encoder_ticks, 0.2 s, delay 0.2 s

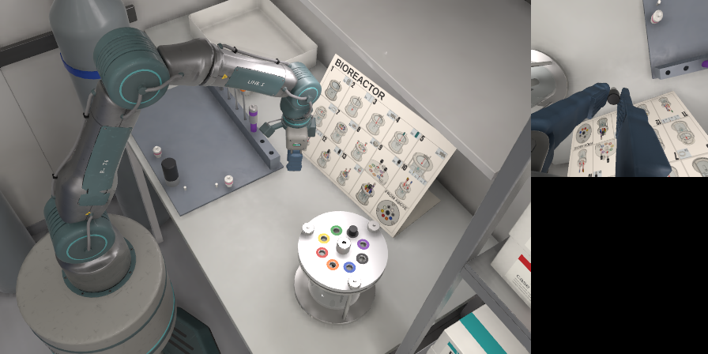R joints 29 22 102 0 56 26, 488 -256 184, 0 0 -100, 83 56 1, 17. Torso joints 174. Base. Camera -248 -668 1223, 50 34 -80, 56 -83 0
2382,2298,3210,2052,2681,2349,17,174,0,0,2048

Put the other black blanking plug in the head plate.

2520,2282,3143,2047,2768,2223,9,174,0,0,2048
